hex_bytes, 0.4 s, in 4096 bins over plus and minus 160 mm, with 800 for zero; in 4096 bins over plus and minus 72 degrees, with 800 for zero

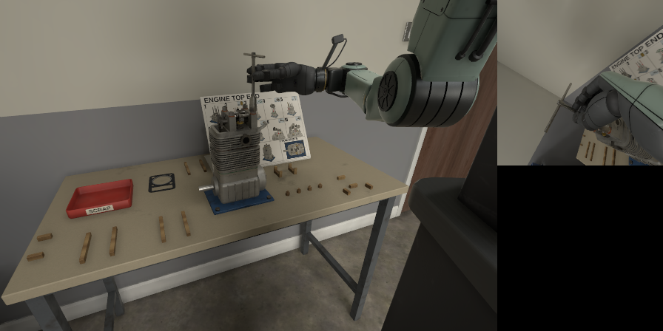R 17 83 691, -83 -1 -56, -56 6 83, 3, tips 19 45 148, 30 66 150, 8 68 149, -13 51 68. Base. Camera 1218, -1 45 90, 100 1 0

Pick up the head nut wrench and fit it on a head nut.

7D882680380F7FC802FFF800800800800800800800800800800800800800800800
